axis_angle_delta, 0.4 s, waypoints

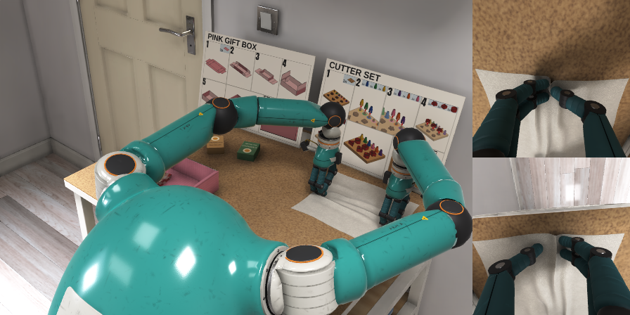R 628 -189 17, -1 0 -100, -100 5 1, 25, tips 0 -22 145, 12 20 146, -12 21 147. L 639 31 15, -1 0 -100, 100 -4 -1, 1, tips 0 8 142, 12 -12 145, -12 -10 144. Base. Camera -496 -550 897, 67 53 -53, 62 -78 0

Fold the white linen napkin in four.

right position: 0.0 0.0 -0.5; rotation: 0.55 -0.42 0.72 0.1; gripper: 3.0; thumb: 0.0 -0.2 0.1; index: 0.0 0.5 0.1; middle: 0.0 0.3 0.1
left position: 0.0 0.0 -0.4; rotation: -0.29 -0.86 -0.42 0.1; gripper: 1.0; thumb: 0.0 0.7 0.3; index: 0.0 -0.3 0.1; middle: 0.0 -0.4 0.2
base: 0.0 0.0 0.0
